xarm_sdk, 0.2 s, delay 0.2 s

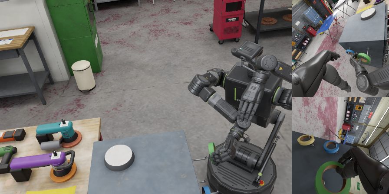R 604 68 961, 62 -61 -49, 71 70 3, 5, tips 15 35 124, 19 55 126, 4 54 125, -12 48 122, -28 50 109. L 475 135 1211, 0 0 -100, -100 0 0, 96, tips 15 12 123, 21 -106 124, 4 -106 125, -13 -107 122, -28 -104 102. Camera 1379 445 2000, -56 -57 -60, -65 75 -11
right.set_servo_cartesian([603.8, 67.9, 961.3, 175.9, 60.7, 131.0])
right.set_gripper_position(43)
right.move_thumb(14.9, 34.6, 123.9)
right.move_index(19.4, 55.2, 126.0)
right.move_middle(3.8, 53.7, 124.8)
right.move_ring(-12.5, 48.4, 122.0)
right.move_little(-27.6, 49.8, 109.3)
left.set_servo_cartesian([474.5, 134.8, 1210.7, 179.8, -0.1, -89.9])
left.set_gripper_position(850)
left.move_thumb(15.0, 12.0, 123.1)
left.move_index(21.1, -105.6, 124.2)
left.move_middle(4.0, -106.2, 125.3)
left.move_ring(-12.5, -106.9, 121.5)
left.move_little(-28.1, -104.4, 102.2)

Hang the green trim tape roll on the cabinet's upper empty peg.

right.set_servo_cartesian([596.5, 79.4, 904.8, 203.5, 69.5, 163.6])
right.set_gripper_position(0)
right.move_thumb(18.4, 63.5, 111.0)
right.move_index(19.4, 36.6, 117.8)
right.move_middle(4.8, 45.9, 120.9)
right.move_ring(-12.5, 48.3, 122.0)
left.set_servo_cartesian([474.2, 135.0, 1210.7, 179.9, -0.1, -89.9])
